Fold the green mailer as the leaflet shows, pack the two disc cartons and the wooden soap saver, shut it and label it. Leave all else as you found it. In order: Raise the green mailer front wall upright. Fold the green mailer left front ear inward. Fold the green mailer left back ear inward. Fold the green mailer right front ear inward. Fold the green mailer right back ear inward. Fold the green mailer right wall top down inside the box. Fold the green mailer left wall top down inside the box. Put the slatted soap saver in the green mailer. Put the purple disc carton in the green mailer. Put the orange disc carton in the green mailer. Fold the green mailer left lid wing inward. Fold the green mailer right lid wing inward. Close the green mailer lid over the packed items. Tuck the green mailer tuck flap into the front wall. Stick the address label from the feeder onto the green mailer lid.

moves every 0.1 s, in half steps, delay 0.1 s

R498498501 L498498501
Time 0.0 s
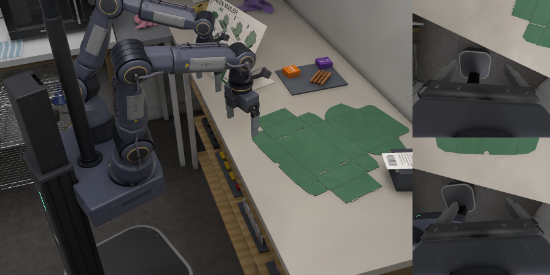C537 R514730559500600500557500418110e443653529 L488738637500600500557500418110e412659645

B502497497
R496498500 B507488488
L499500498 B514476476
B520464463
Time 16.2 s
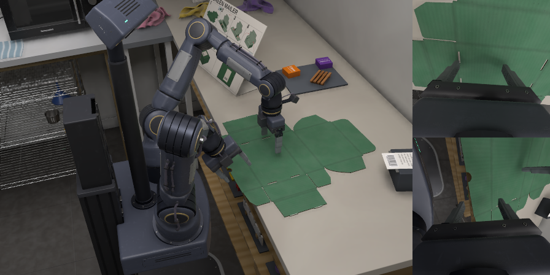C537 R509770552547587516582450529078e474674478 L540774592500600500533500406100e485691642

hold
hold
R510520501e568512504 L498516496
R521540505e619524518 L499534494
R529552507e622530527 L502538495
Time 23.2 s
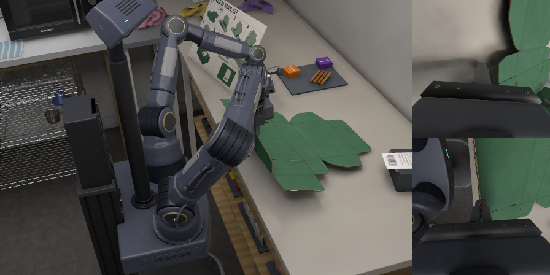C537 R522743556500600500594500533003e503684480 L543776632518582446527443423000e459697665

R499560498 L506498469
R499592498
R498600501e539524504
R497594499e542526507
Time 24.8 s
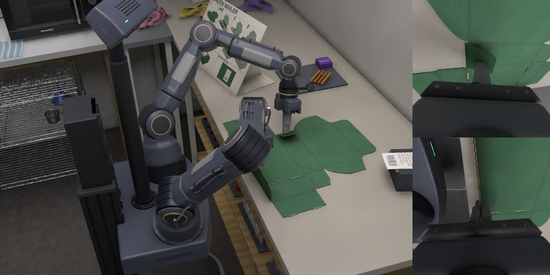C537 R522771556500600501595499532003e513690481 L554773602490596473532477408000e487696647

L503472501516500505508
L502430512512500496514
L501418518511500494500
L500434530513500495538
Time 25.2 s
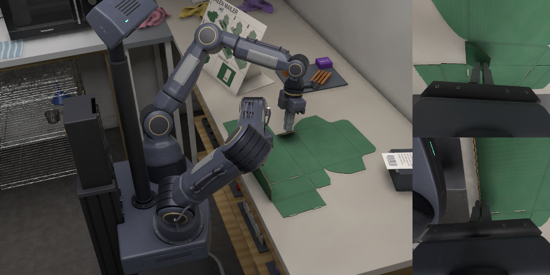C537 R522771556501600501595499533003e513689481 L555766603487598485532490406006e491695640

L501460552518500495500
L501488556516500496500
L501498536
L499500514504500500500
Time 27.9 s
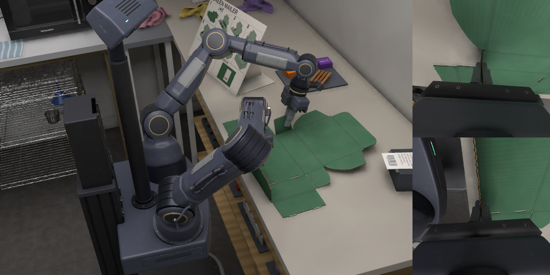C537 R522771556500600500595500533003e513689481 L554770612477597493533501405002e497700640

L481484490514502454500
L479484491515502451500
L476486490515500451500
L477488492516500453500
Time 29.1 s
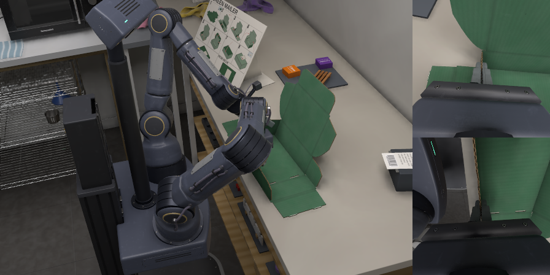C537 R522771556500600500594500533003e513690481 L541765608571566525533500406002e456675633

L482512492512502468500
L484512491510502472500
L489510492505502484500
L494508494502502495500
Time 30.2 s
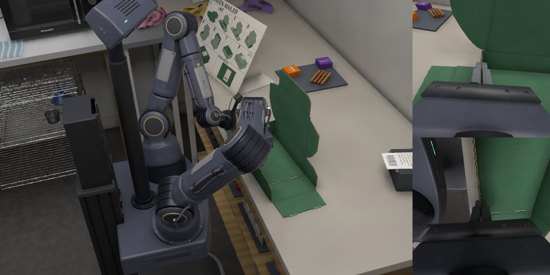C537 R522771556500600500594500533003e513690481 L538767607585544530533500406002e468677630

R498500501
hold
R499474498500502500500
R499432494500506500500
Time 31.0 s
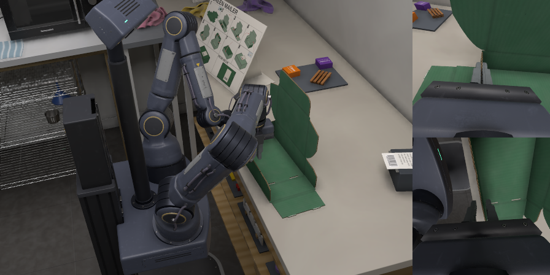C537 R522757553498600501598501518022e503684478 L538767606585544529532500405002e468677630

R499494455505566513492
R500496457507566512500
R500496457506568511500
R500496457504566512500
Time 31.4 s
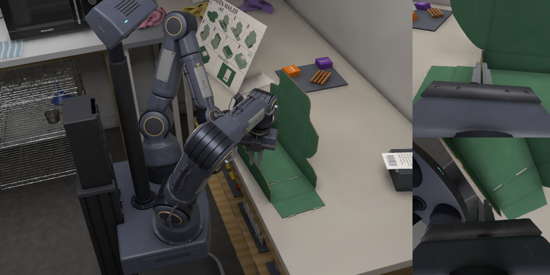C537 R522756544492599508595510472012e489680473 L538767606585544529532500405002e468677630

R500496459506566511496
R500496457506566511500
R501500456506568511495
R503504460504566512500
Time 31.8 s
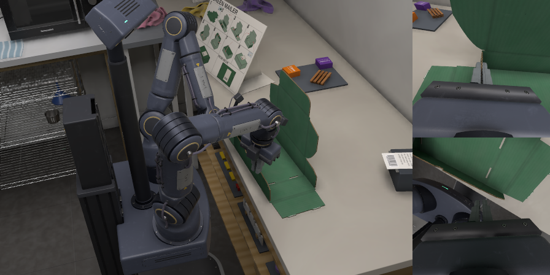C537 R523755535490598517569519431005e471674477 L538767606585544529532500405002e468677630

R504522466503556510500
R508550477504538507500
R519568490502524504500
R534570504
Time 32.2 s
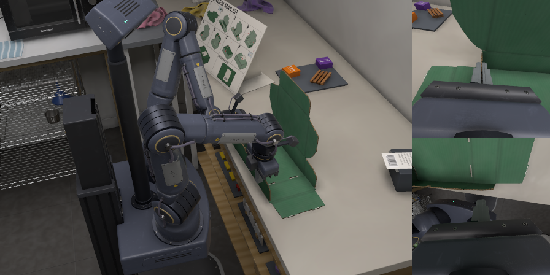C537 R524760528491597524535525410000e465673481 L538767606585544529532500405002e468677630

R549552524500502500500
R562524544e619550452
R556504561e607546479 L497508499
R535502577e590536503
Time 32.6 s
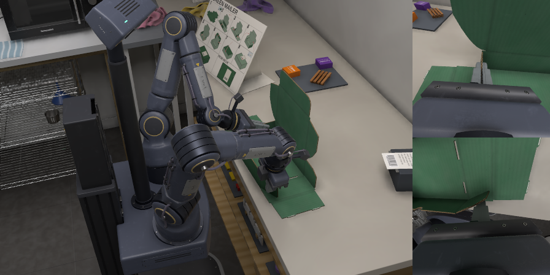C537 R533771532491597525531526409000e486681470 L538766606585544529532500405002e468677630

R502498583e563520520
R473498580
R455498563
R446498538
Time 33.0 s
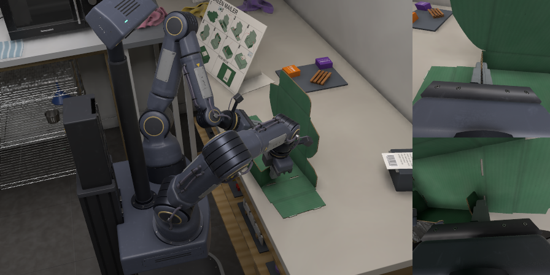C537 R536771548491597524531526408000e501686473 L538766606585543529533500405002e468677630

R465474519
R505434504
R542420477508500502500
R561436440523500508500
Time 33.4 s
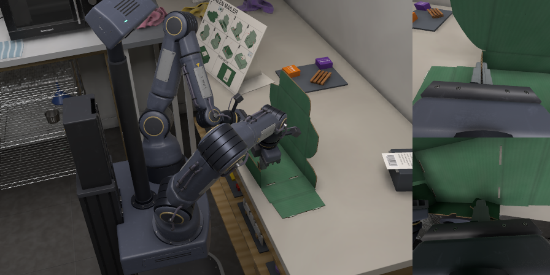C537 R530765553492597524531526408000e498683475 L538766606585544529532500405002e468677630

R570460410532500512500e470514448
R576474397536500512500e491528441
R586496411538500511500
R597524439538500511500
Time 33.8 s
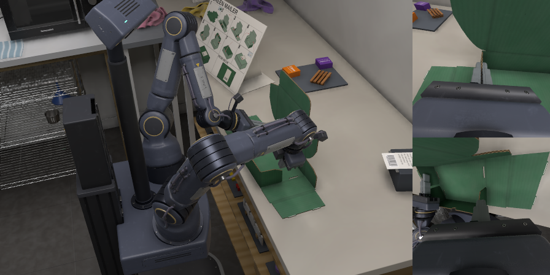C537 R544755537485589543528545416000e492685466 L538766606585543529532500405002e468677630

R605546471533500511500
R609556496528500510500
R593554525517500507500
R570546553509500504500
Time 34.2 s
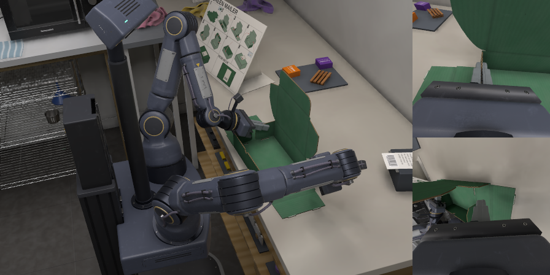C537 R566762529478574564524567430000e510704457 L538766606585544529532500405002e468677630

R528534564504502498500e545538521
R478524555501506493500
R445510529501514486500
R439502508502520478500
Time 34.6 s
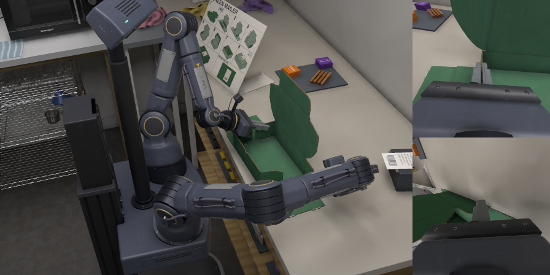C537 R573771540479571568523571433000e520713459 L538766606585544529532500405002e468677630

R442498502499524473500
R445498507495524469500
R450498520490522469500
R456500528486518469500
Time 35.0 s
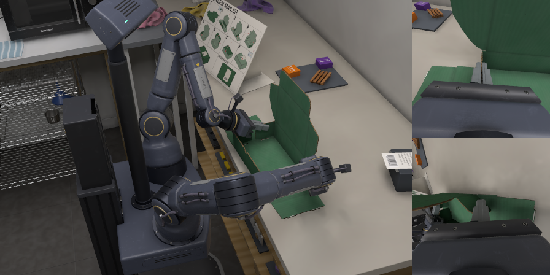C537 R561771541504573568524566429000e503699455 L538766606585544529532500405002e468677630

R462500539482516471500
R469500544481514474500
R476500549480510475500e477446576
R486498546480506479500e492460570
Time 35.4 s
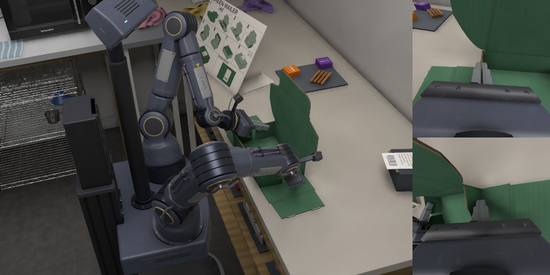C537 R554771548528577557527551418000e492685466 L538766606585544529532500405002e468677630

R497496545480504484500e505472563
R505496543479502486500
R516498546478502489500
R522492540482502492500
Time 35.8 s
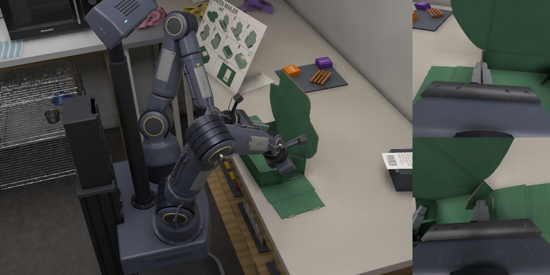C537 R553771558540580544530534411000e492678480 L538766606585544529532500405002e468677630

R506470515494500497500
R484448488507500501500
R476440477513500502500
R475446479511500503500
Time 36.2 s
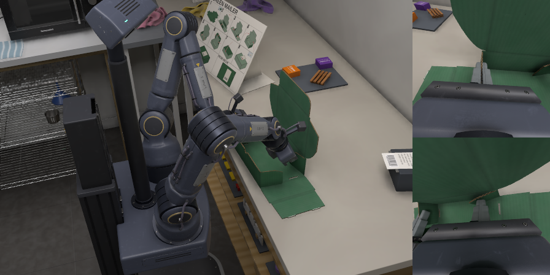C537 R554766561542582540530528409000e491677483 L538766606585544529532500405002e468677630

R484468488506500503500
R493486495
hold
hold
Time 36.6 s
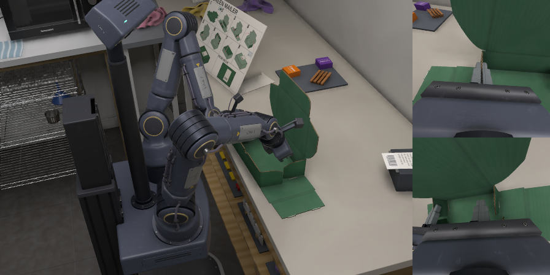C537 R551758558541580544530534411000e482675479 L538766606585544529532500405002e468677630

hold
hold
hold
R501500502
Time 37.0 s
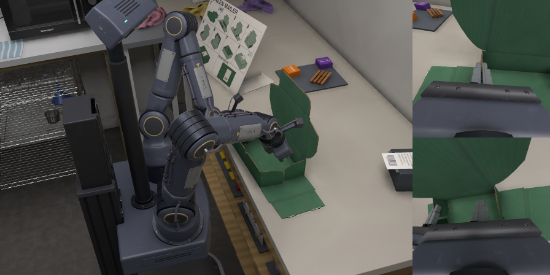C537 R551758558541580544530534411000e482675479 L538766606585544529532500405002e468677630

hold
hold
hold
R503490464502496508500
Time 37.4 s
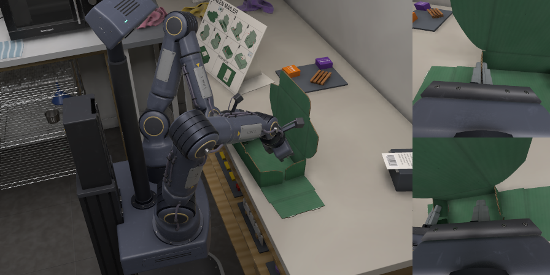C537 R551758558541580544530534411000e482676479 L538766606585544529532500405002e468677630

R508480427503492519500
R511474407505492522500
R512472405506490524500
R512470400504488525500
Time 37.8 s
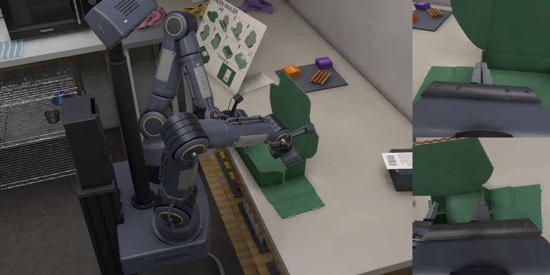C537 R553755546530583547529539413000e476675477 L538766606585544529532500405002e468677630

R512470396505488527500
R518492404507492521500
R532528417509496513500
R540552426513498507500 L497508504493500499500
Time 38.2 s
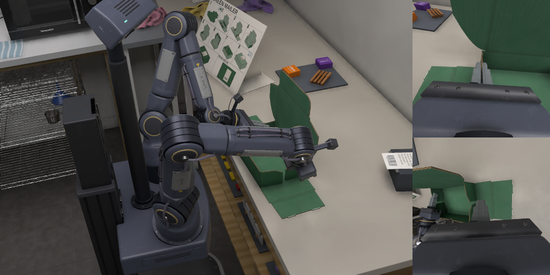C537 R556750525513584553528548417000e477676475 L538766606585544529532500405002e468677630

R542560427514500504500 L495508507482500496500
R532564446510502501500 L494508510475500491500
R519576472505502502500 L493508513472500490500
R496558518503500501500 L494508510478500494500
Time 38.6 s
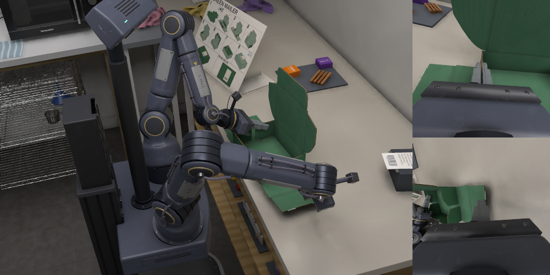C537 R564762510509579560526556422000e488682468 L537766607587543524532489406002e465677633

R477526562500500500510
R475492568 L497508499504498503500
R485474540500500500528 L499508494515498508500
R493462520500500500500 L501508490524498510500
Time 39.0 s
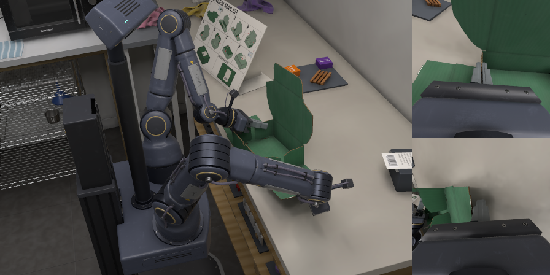C537 R562769519509579561526557422000e491683467 L537767608588543521531481407002e463677634

R492452523500500500540 L501508490526500511500
R486450537500500500540 L501508493520502507500
R480450552500500500537 L500508496511502503500
R477460562
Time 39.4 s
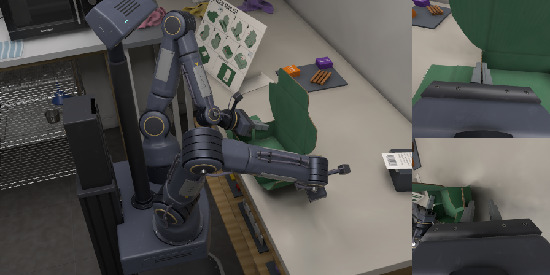C537 R560760524509579561526557422039e487680471 L538766606585545528533498406002e467677631

R475472568500500500513
R474482571
R475492568497498499500
R479502562494500497500
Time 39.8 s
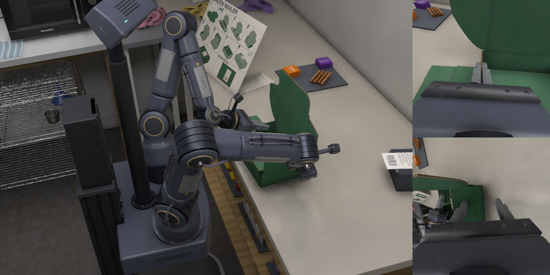C537 R555754538509579561526557422066e484678474 L538766606585544529533499405002e468677630

R481512553491500496494
R484522543484500495500
R487532534477498494489
R488534525472500490500
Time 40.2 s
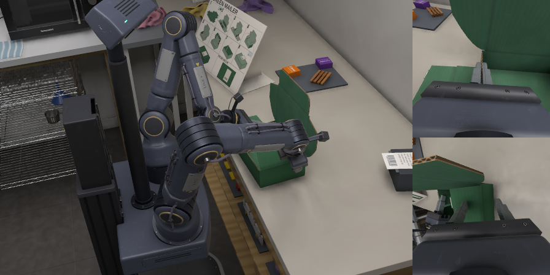C537 R552757549511583554527550418066e486678476 L538766606585544529532499405002e468677631

R491534516467500486485
R495532507465502482500
R498528501468502479494
R500528500471502475500
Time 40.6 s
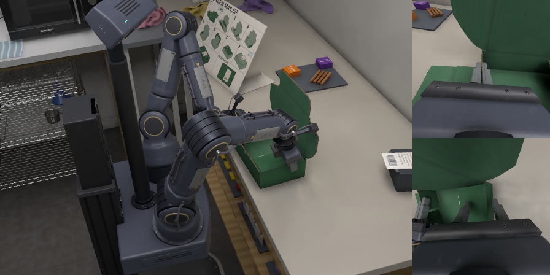C537 R550763553520592535531528409051e490677481 L538766606585544529532500405002e468677630

R502534499474504473495
R504542498480504468500
R504544498492502464460
R501532497498500471500
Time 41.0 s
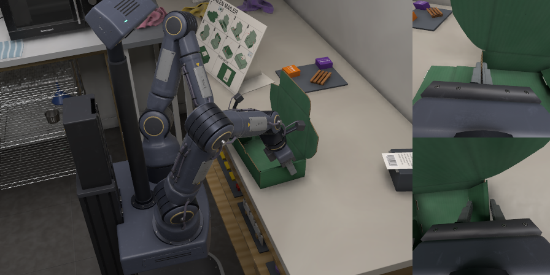C537 R551770553539590518532505405041e492676487 L538766606585544529532500405002e468677630

R496516502
R497514499499500498500
R498514496
R499514494
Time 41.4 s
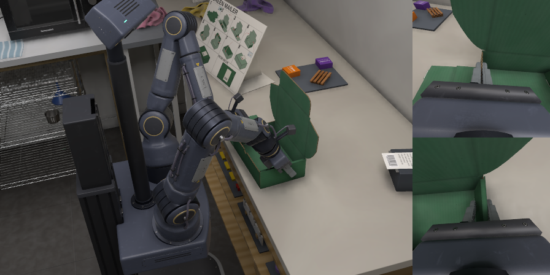C537 R552773552551584518532501405025e490675489 L538766606585544529532500405002e468677630

R500514491
R501514490
R502514487
R502514487
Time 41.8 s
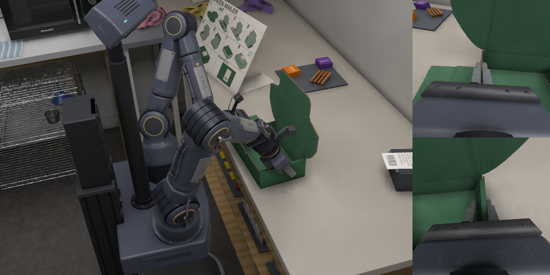C537 R552773552551584519532502405022e490675488 L538766606585544529532500405002e468677630

hold
R501520488
R501528490
R501536490e529508512
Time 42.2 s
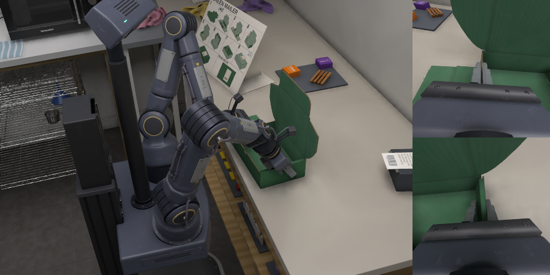C537 R552773552551584520532503405020e489675488 L538766606585544529532500405002e468677630

R501546488
R501548488
R501548488
hold
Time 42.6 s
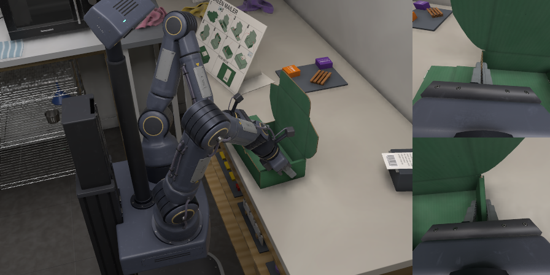C537 R552773551553582520532502405021e490675488 L538766606585544529532500405002e469677630

hold
R500526500
R500516500
R500512500
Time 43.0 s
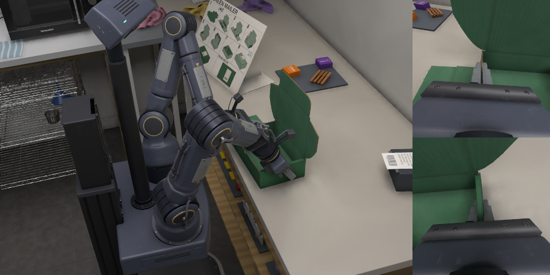C537 R552775550552584517532500405009e492676489 L538766606585544529532500405002e468677630

R500510500
hold
hold
L500500500
hold
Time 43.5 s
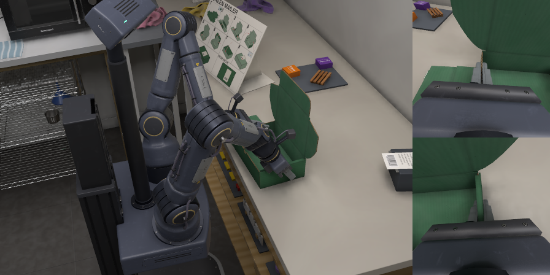C537 R552775550552584517532500405009e492676489 L538766606585544529532500405002e468677630

hold
hold
L500500500500500500500
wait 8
L500500500500500500518
hold
hold
hold
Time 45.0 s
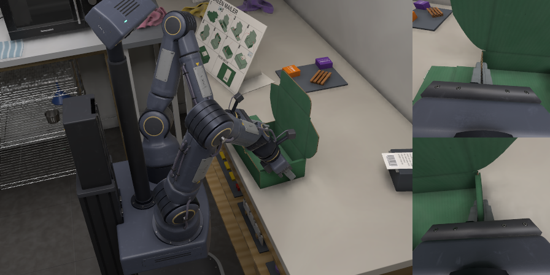C537 R552775550551584517532500405009e492676489 L538766606585545529532500405002e468677631

hold
hold
L478488494499500503500
L445470482497500511500
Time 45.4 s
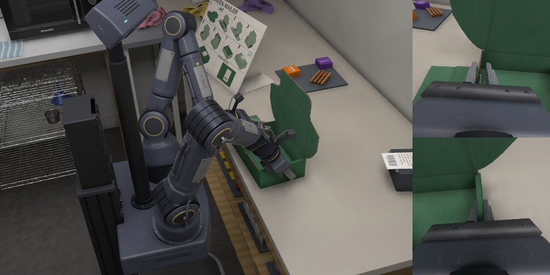C537 R552775550551584517532500405009e492675489 L538766606585545529532500405020e468677631

L431460482494498523494
L449460494493498538500
L471464502489498547489
L485464506486498553500
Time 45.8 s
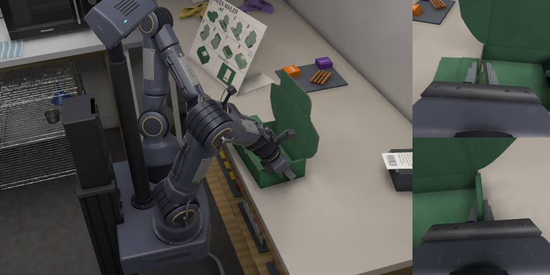C537 R552775550551584517532500405009e492676489 L527760604576559528533502406020e445673632

L487464509485498556480
L485464519479500559500
L483466532473502560500
L481474558460506549500
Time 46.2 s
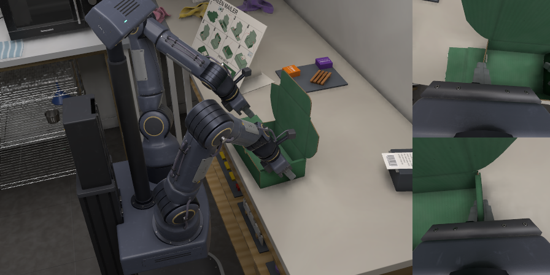C537 R552775550552584517532500405009e492676489 L524752606547586520533504406000e434674633

L481482583446508534500
L482488601437506518500
L485492603437506509500
L490518592451502493500
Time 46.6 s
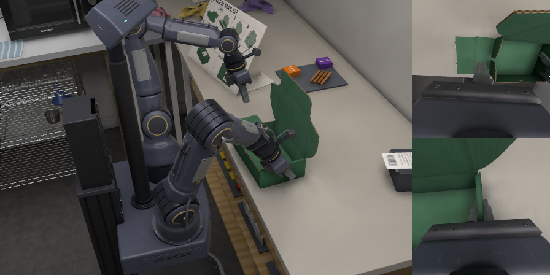C537 R552775550552584517532500405009e492676489 L520747622522596485531479407000e431674632

R499510498500500504500 L496550573470494478500
R499510498508500507500 L495566562480490472500
R500510496520500512500 L496570556483490473500
R500508496527500513500 L499576539487492480500
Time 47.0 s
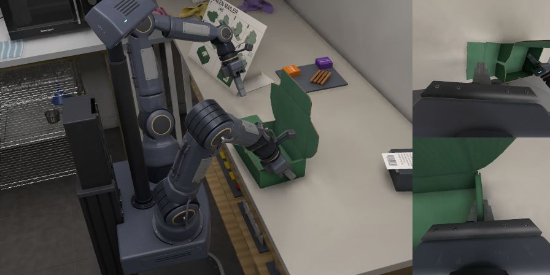C537 R552775550551584519532502405009e491676488 L519755640533585460529451418000e434674633

R500508496525500512500 L503574510493496488500
R501508497516502509500 L515550465
L523516429502500499510
R499510498491500500500 L519486438
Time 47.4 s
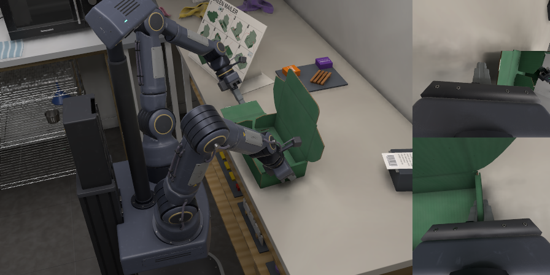C537 R552775550546583533532520407009e489676484 L520770642544578456526442423000e442675637

R499510498479500495500 L507472471500500500528
R498510501474500494500 L506460481
R500510500474500494500 L508452473500500500540
R499510498480500497500 L513448457500500500531
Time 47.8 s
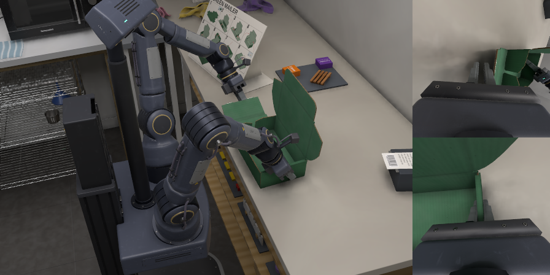C537 R552775550549584524532509406009e490675487 L523765634544579456526442423019e438674635

L518452445500500500529
L521462434
L523472429500500500504
L521486430502500499500
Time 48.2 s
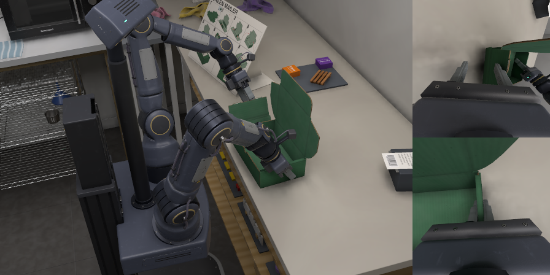C537 R552775551551584518532501405009e491675489 L527755623544579457527443422062e433674632

L519498435504500500500
L518508440508502502500
L515516449511502503494
L512524459516500505500
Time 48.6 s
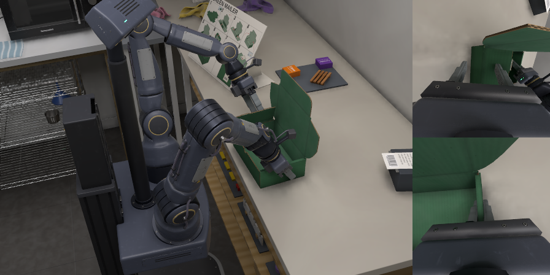C537 R552775551551584518533500405009e491675489 L531755609543581460527446420065e435674633

L509532466523500508490
L507534476531500511500
R501510497499502503500 L504534486535500511489
L502532495540498506500
